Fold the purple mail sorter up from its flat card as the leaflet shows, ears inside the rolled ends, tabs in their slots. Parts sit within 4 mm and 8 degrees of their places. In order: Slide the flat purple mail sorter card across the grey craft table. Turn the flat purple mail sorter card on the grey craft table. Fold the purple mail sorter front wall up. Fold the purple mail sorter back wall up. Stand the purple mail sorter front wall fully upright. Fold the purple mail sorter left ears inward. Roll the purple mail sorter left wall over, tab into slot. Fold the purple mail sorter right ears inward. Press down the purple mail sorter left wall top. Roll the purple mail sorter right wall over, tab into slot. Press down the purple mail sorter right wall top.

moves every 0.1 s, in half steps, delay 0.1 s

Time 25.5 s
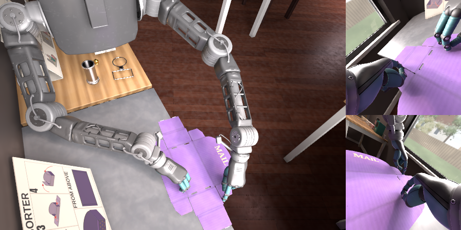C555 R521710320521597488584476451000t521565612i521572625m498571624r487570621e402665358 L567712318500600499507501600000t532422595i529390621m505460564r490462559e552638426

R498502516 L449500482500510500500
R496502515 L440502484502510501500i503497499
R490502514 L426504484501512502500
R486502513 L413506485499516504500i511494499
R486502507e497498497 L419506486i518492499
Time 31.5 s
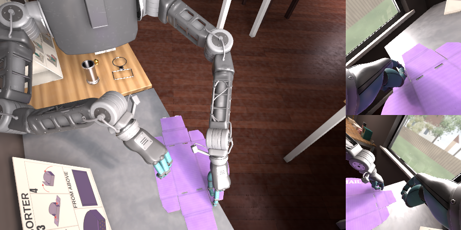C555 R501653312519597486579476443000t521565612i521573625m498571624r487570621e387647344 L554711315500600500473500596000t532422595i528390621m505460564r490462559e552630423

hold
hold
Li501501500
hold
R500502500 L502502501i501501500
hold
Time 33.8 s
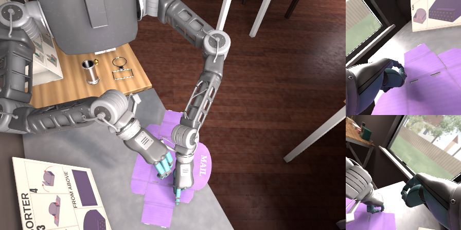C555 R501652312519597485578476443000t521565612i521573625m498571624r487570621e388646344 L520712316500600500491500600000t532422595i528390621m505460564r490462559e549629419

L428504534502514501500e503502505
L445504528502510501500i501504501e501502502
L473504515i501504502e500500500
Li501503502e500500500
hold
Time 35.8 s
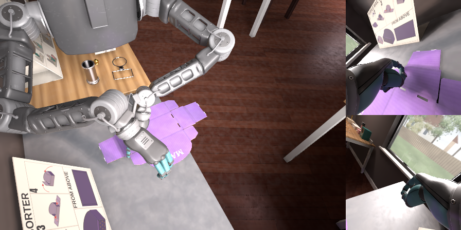C555 R501652312519597485578476443000t521565612i521573625m498571624r487570621e388646344 L476712360500600500520500598000t532422595i529389621m505460564r490462559e555632428

L480502575502510501500i500501500e512508524
L482502576502510501500e514508526
L486502575500508500500e517506529
L490500576500508500500i499503501e514506531
L494500577502510499500e518504534
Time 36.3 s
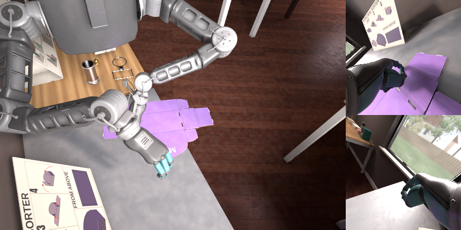C555 R501652312519597485578476443000t521565612i521573625m498571624r487570621e388646344 L471712383500600499529501596000t532422595i529389621m505460564r490462559e560635437

L498500570502508499500e515506535
L501502544502506501500e510500523
L500502516
L500500500500500500500
hold
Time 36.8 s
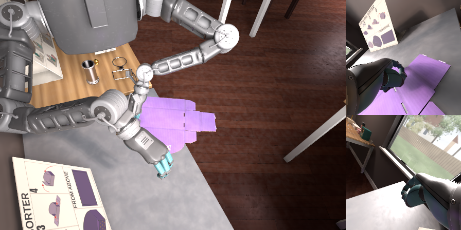C555 R501652312519597485578476443000t521565612i521573625m498571624r487570621e388646344 L470712393500600500533500594000t532422595i528390621m505460564r490462559e562635442

Li501501500
hold
R500494500e497490497 L500496500
R500486500e497482497 L500488500e499488498
R500478500e498476499 L500478500e499478498
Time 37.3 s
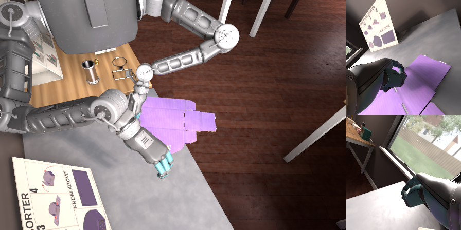C555 R501652312519597485578476443000t521565612i521573625m498571624r487570621e388645344 L470711393500600500533500594000t532422595i529391621m505460564r490462559e562635442

R500472500e499470502 L500470500i500499500e498468499
R500462500e499462502 L500462500e498462499
R500454500e500456500 L500456500e500456500
R500448500e501452498 L500448500e502452501
R500446500e502452499 L500446500e502452501
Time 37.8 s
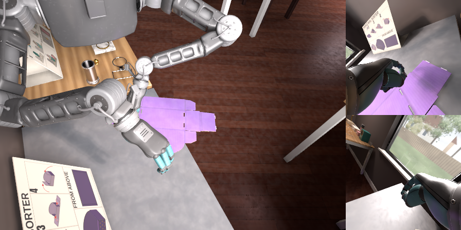C555 R501640312519597485578476443000t521565612i521573625m498571624r487570621e388633343 L470700393500600500533500594000t532422595i529390621m505460564r490462559e562623442

R500454500e500456500 L501452498e500456500
R500456500e500456500 L500456500e500456500
R500456500e500456500 L500458500e500456500
R500456500e500456500 L500456500e500456500
R500456500e500456500 L500456500e500456500
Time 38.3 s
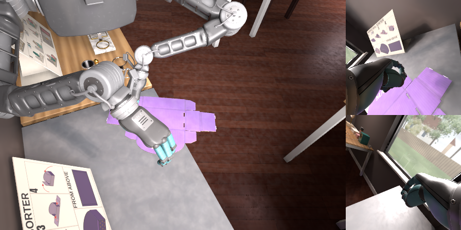C555 R501627312519597485578476443000t521565612i521573625m498571624r487570621e388621343 L470687392500600500533500594000t532422595i529390621m505460564r490462559e562611442

R500456500e500456500 L500456500e500456500
R500458500e500458500 L500460500e500458500
R500458500e500458500 L500458500e500458500
R500460500e500458500 L500458500e500458500
R500458500e500458500 L500458500e500458500
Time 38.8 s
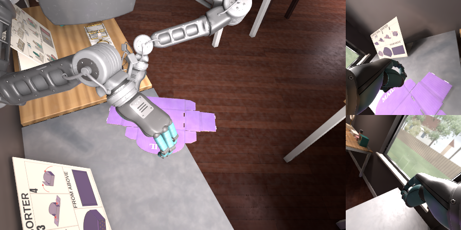C555 R501616312519597485578476443000t521565612i521573625m498571624r487570621e388609343 L470675392500600500533500594000t532422595i529390621m505460564r490462559e562599442

R500460500e500460500 L500460500e500458500
R500458500e500458500 L500458500e500458500
R500458500e500458500 L500458500e500458500
R500458500e500458500 L500458500e500458500
R500460500e500458500 L500460500e500458500
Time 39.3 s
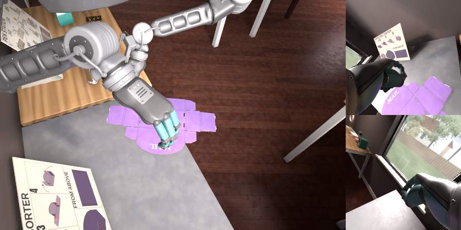C555 R501605312519597485578476443000t521565612i521573625m498571624r487570621e388600343 L470665392500600500533500594000t532422595i529390621m505460564r490462559e562590442

R500458500e500458500 L500458500e500458500
R500458500e500458500 L500458500e500458500
R500460500e500458500 L500458500e500458500
R500458500e500458500 L500458500e500458500
R500458500e500458500 L500460500e500460500
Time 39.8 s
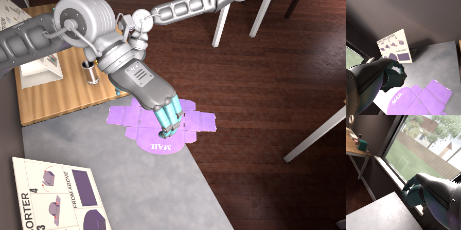C555 R501594312519597485578476443000t521565612i521573625m498571624r487570621e388589343 L470654392500600500533500594000t532422595i529390621m505460564r490462559e562579442

R500462500e500460500 L500462500e500460500
R500468500e498464501 L500468500e498464499
R500476500e498470501 L500476500e498470499
R500486500e498482501 L500486500
L500494500
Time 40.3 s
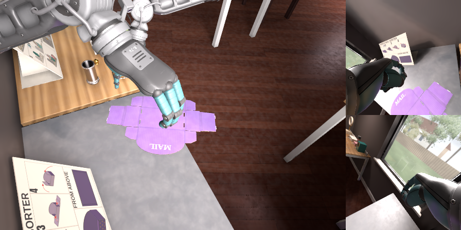C555 R501586312519597485579476443000t521565612i521573625m498571624r487570621e388579343 L470645392500600500533500594000t532422595i529390621m505460564r490462559e562569442

hold
hold
hold
hold
B498500501
B489500509
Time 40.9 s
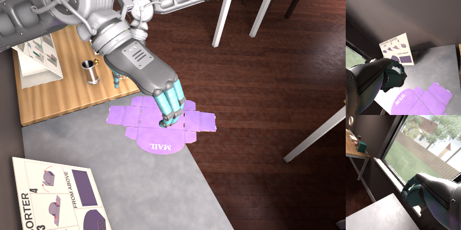C555 R501585312519597485579476443000t521565612i521573625m498571624r487570621e388578344 L470645393500600500533500594000t532422595i529390621m505460564r490462559e562568442

B474500520
B461500530
B457501533
B465502528
B480502516
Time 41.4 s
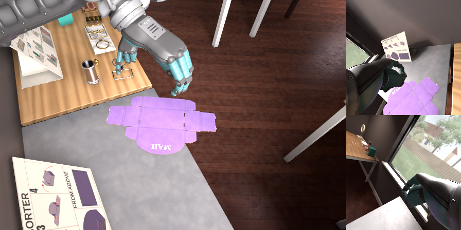C555 R506586334520597487583476450000t521565612i521573625m498571624r487570621e391578354 L468645412500600500524500597000t532422595i529390621m505460564r490462559e556568465

hold
hold
hold
hold
L499500502
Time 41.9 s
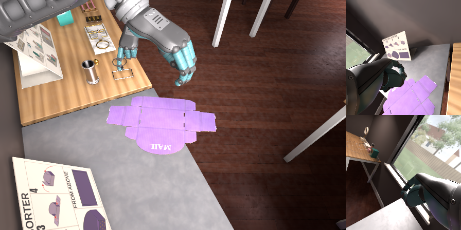C555 R507585338521597488584476452000t521565612i521573625m498571624r487570621e392578357 L468645415500600500523500597000t532422595i529390621m505460564r490462559e554568473

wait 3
Lt500508509i498500500m500501505r500501501
Lt497530525i496502502m500499527r500506514
Lt490567531i494503503m499471554r499488549
Lt487575519i494504502m499447552r498455561
Lt487553505m499439531r498429544
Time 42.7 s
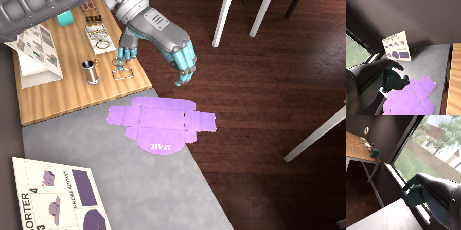C555 R507585338521597488584476452000t521565612i521573625m498571624r487570621e392578357 L468645415500600500523500597012t530452620i525391623m505458595r490468579e554568473

Lt491532496m500460508r499448515
Lm500481500r500478500
Lr499488498
hold
hold
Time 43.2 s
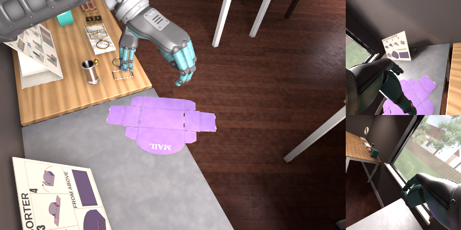C555 R507585338521597488584476452000t521565612i521573625m498571624r487570621e392578357 L468645415500600500523500597096t516511623i521399626m504395625r488400623e554568473

L503502499
L506504496498496499500
L514510491496492500500
L525518484492488499500e502508511
L538524480490484498500e501508513
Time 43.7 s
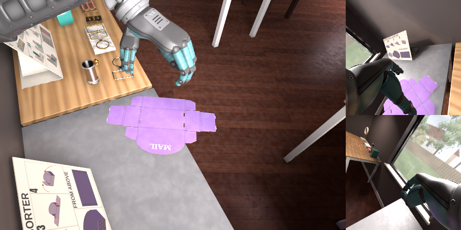C555 R507585338521597488584476452000t521565612i521573625m498571624r487570621e392578357 L471647413500600498519502598096t515512623i521399626m504394625r487393622e554569475

L545528477487480499500e501512520
L554536478486478499500e502516527
L561540481482476497500e501520530
L567544487480476496500e501520535
L573546494478478496500e501518537
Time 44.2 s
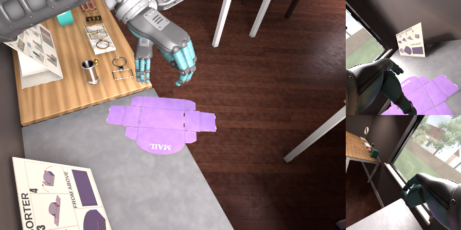C555 R507585338521597488584476452000t521565612i521573625m498571624r487570621e392578357 L483655408503599486502514599096t515512623i521399626m504394625r487393622e555572480

L577548502476480495500e499520540
L575548512476482495500e499520542
L570550525478486496500e498518544
L564548534477490498500e498516544
L558548544480496496500e498512544
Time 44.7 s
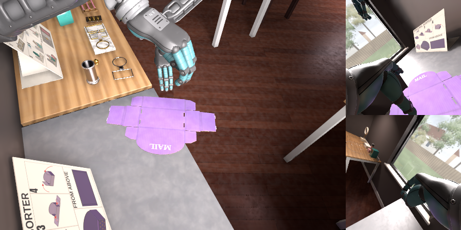C555 R507585338521597488584476452000t521565612i521573625m498571624r487570621e392578357 L505669410511593466485536592096t515512623i521399626m504394625r487393622e555578493

L550546554482500497500e495512545
L541544561484504498500e496508543
L530542567487508499500
L520538570491512501500
L514534570493514502500
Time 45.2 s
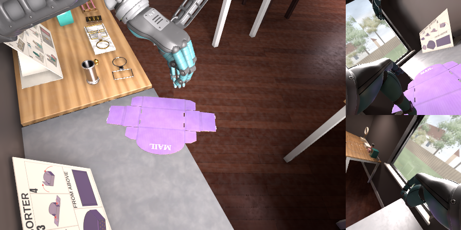C555 R507585338521597488584476452000t521565612i521573625m498571624r487570621e392578357 L516680425511587452489549587096t515512623i521399626m504394625r487393622e553580505

L510532568497514503500
L505528564499512504500
L501522558500512504500e494502526
L498518549501510503500e495500524
L501514537501508503500e496500516
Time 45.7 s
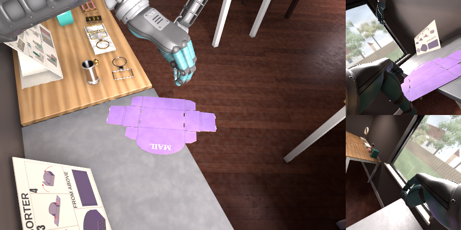C555 R507585338521597488584476452000t521565612i521573625m498571624r487570621e392578357 L518687441503586450497551586096t515512623i521399626m504394625r487393622e553580511

L500508522
L500504511
hold
hold
hold
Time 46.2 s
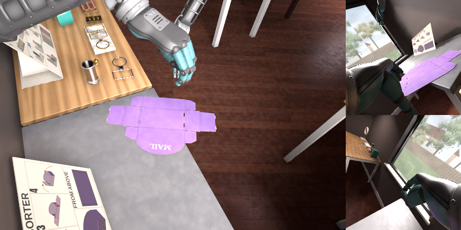C555 R507585338521597488584476452000t521565612i521573625m498571624r487570621e392578357 L517689447500587450500550587096t515512623i521399626m504394625r487393622e552580513

hold
hold
L501498498
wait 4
R497540518499498497500 L499536491494502500500t500488502i500504500m500507500r500507499e485538490
R493578536499496497500 L499572480489502500500t500483502i500509500m500512500r500512499e467576479
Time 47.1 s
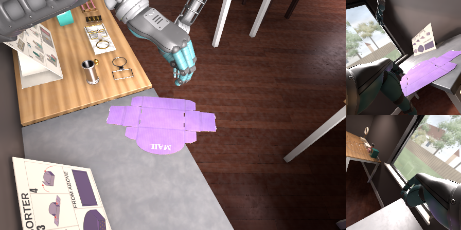C555 R507585338521597488584476452000t521565612i521573625m498571624r487570621e392578357 L518689447500587450500550587096t515512623i521399626m504394625r487393622e552580513

R487598544499494497500 L493590480487500501500m500512500r500511500e455590466
R489594545498494495500 L496582481487498499500t499492499i500505498m500512500r500512500
R492594544498496495500 L501550487492500499500t499498499i500505499m500505500r500506500
R492596544500496496500 Lt500499500i500503500m500504500r500505500
R493594546500494496500 Lt500496500i500501500m500501500
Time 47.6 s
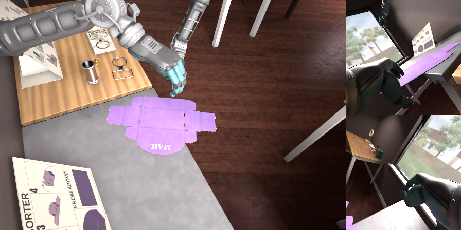C555 R505611350525596487585472456000t521565612i521573625m498571624r487570621e382594364 L517708442500581441500559581068t515494624i521411625m504411625r487410622e542599505

R491594546499494497500 Lt500499500i500501500m500502500
R490594543499494497500 L498500499
R490594541498496495500e478538530
R490594541498496495500
R492594544500494496500
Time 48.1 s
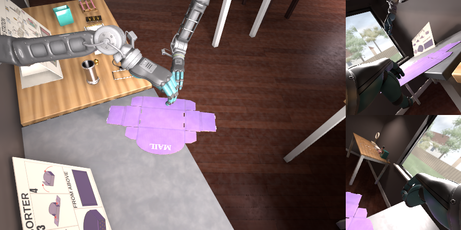C555 R503636362529595487586468461000t521565612i521573625m498571624r487570621e376605372 L517708442500581441500559581066t515493624i521412626m504413625r487412622e542599505

R491594546500494496500
R492592544497496497500
R492592544497496497500
R492594544498494495500
R490594543498494495500e492532548
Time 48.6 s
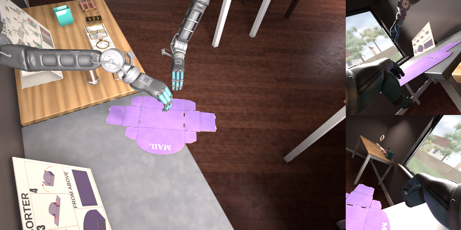C555 R500662374533593487587464466000t521565612i521573625m498571624r487570621e372616385 L517708442500581441500559581066t515493624i521412626m504413625r487412622e542599505

R490594541500496496500e498532551
R499594536499496497500
R507594531499498497500
R520594525
R525590518
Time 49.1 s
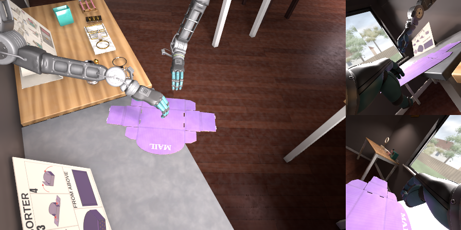C555 R500687384537592487587461470000t521565612i521573625m498571624r487570621e377625401 L517708442500581441500559581066t515493624i521412626m504413625r487412622e542599505

R518556509
R506518502
R499500497
hold
R502504501 L500504500500498500500
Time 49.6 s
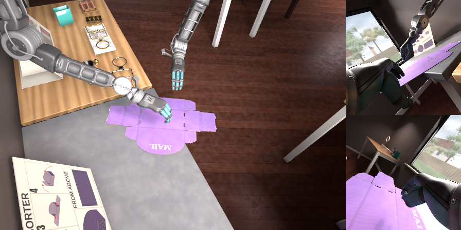C555 R503697386537592487587461470000t521565612i521573625m498571624r487570621e382626407 L517708442500581441500559581066t515493624i521412626m504413625r487412622e542599505

R500528500 L496528494498490499500
R498554499 L492554486496480500500
R495562502 L488566482496476500500
R497552503 L490562481496478499500
R499538502 L496544473498486499500
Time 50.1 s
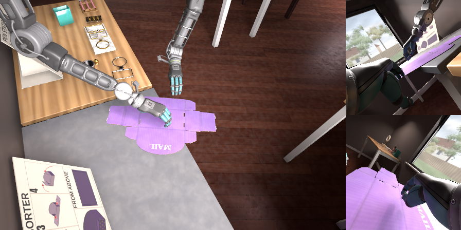C555 R503706386537592487587461470000t521565612i521573625m498571624r487570621e387627414 L516717439507579440491561579066t515493624i521412626m504413625r487412622e533609502

R500526500 L499522465500494500500
R500522500 L501506460
R500520500 L500496461
R496520505 L499478474500502500500
R493518508501498503500i501499500 L498458482502506501500m501495500
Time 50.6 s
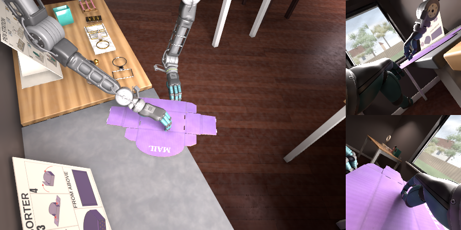C555 R504712386538591487586460470000t521565612i520573625m498572623r486570621e394627422 L516723432511579439486562577063t515493624i521413626m503417625r487412622e526615497

R493518508i501497500 L500446483508508501500m501492501e560450506
Ri502496500 L501444477514510501500i501497500m501490501
Ri502493500 L500444468516510502500m501488501
Ri502491500 L499448459518510503500i501496499m501487500
Ri501490499 L500456455521510502500i500498499m501487500
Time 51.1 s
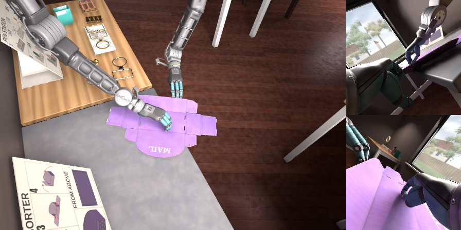C555 R504712386539591486586458471000t521565611i522574626m497573624r486571621e395627423 L516711429507584446489555583063t515494624i521413626m504418625r487412622e539604500

Ri500489498 L502464451523512502500i499500500
L501472449525512503500m501493500
Ri499491498 L499480446525510501500i500501500m501495500
Ri498492498 L499490446525510501500m500496500
L498500450523510501500m500497500e510482452
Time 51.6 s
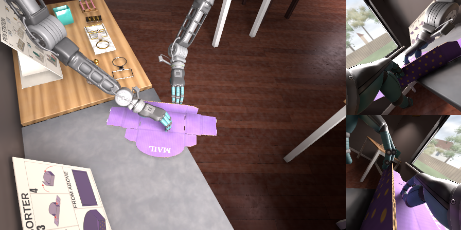C555 R504712386540591487586458471000t521565612i522573626m498572624r486571621e395627423 L517703416502593463496537593068t515494624i521412625m505409625r487412622e547594497

Ri498493498 L498500467514506501500m499498500e506488464
Ri499493498 L498500489506502500500
Ri500493498 L497500501m499498500
Ri502493499
Ri503493499 L499498497500502500500t500495500i500506500m500503500r500505500
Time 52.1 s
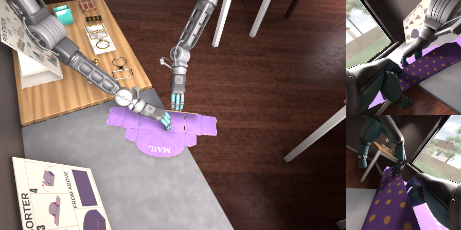C555 R505712386539591487586458471000t521565611i520572625m498572624r486571621e395627423 L517703410500597474499526597067t515494624i521413625m504410625r487412622e548591491

Ri503493500 L505482482500506500500m500504500
Ri503494500 L509466471497510501500t500495500i500506500m500505500r500505500
Ri501494501 L507458481491510501500t500495500i500505500m500505500r500505500
R492514505 L505464504489506500500t500496500i500505500m500504501r500505500
R492492499i498496500 L500492522491502501500t500496500i500504500r500505500
